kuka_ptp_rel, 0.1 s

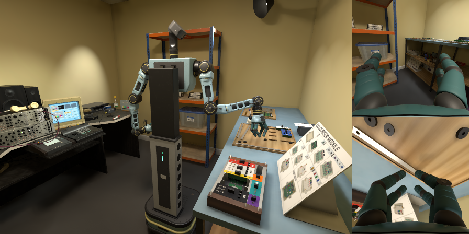R joints -16 6 73 105 3 -99 -21, 71 -613 946, -19 -18 -97, 66 -75 2, 17, tips 19 -16 131, 19 17 131, -19 16 131, -19 -16 131. L joints -9 34 -79 38 48 96 88, 205 260 848, 83 -54 10, -55 -83 4, 112, tips 19 66 131, 19 -66 131, -19 -66 131, -19 66 131. Torso joints 881. Base. Camera -1153 -608 1401, 86 43 -28, 44 -90 -2

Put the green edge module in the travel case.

R: PTP_REL {A1 4.03, A2 1.52, A3 -2.87, A4 -2.95, A5 -3.15, A6 -1.41, A7 5.11}
R: GRIP(16.7)
